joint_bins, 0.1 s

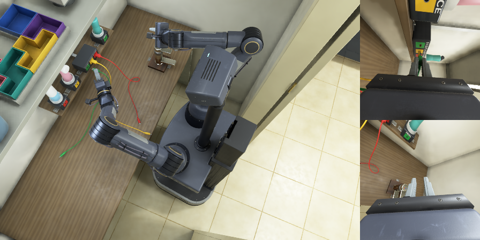R joints -27 -16 -5 119 114 -53 2, 427 -287 399, 75 -29 -60, 32 -63 70, 20. L joints -6 48 7 105 148 52 84, 619 -28 245, 78 -63 0, 0 0 100, 9. Torso joints 496. Base. Camera -83 429 1526, 15 -32 -94, -88 -48 3

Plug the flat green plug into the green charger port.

128 128 128 128 128 128 128 46 128 129 128 126 127 127 129 0 128 128 128 128
